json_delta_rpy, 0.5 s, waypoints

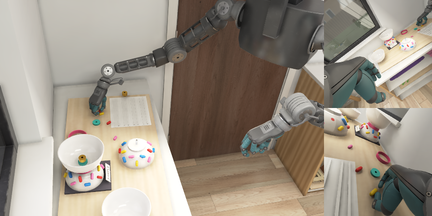R 546 -616 19, 3 0 -100, 99 16 3, 5, tips 17 33 105, 18 63 107, 6 43 73, -10 41 64. L 565 204 314, 0 0 -100, -77 64 0, 40, tips 15 -19 125, 23 -74 125, 6 -74 125, -10 -40 66. Base. Camera 1455 454 1183, -62 -46 -63, -62 78 4

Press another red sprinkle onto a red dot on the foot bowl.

{"right": {"position": {"x": -1.5, "y": -5.2, "z": 9.2}, "rotation": {"roll": 0.1, "pitch": 0.2, "yaw": 0.0}, "grip": 0.21, "thumb": {"thumb_x": -1.0, "thumb_y": -10.8, "thumb_z": 1.4}, "index": {"index_x": -0.8, "index_y": 8.8, "index_z": 0.6}, "middle": {"middle_x": 0.0, "middle_y": 0.1, "middle_z": 2.0}, "ring": {"ring_x": 0.0, "ring_y": 0.0, "ring_z": 1.9}}, "left": {"grip": 0.41, "thumb": {"thumb_x": 0.0, "thumb_y": -0.3, "thumb_z": -0.7}, "index": {"index_x": 0.0, "index_y": -0.2, "index_z": 0.0}, "middle": {"middle_x": 0.0, "middle_y": -0.2, "middle_z": 0.1}, "ring": {"ring_x": -0.1, "ring_y": 0.0, "ring_z": -0.5}}}
